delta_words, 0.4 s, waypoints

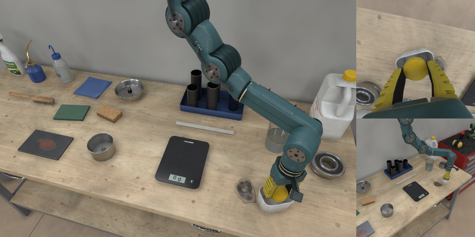R 280 735 377, 0 100 0, -99 0 -16, 53. Base. Camera 824, -4 72 70, 100 5 0

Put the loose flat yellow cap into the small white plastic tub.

R down 25 tipaway 0 close 5 B500500500
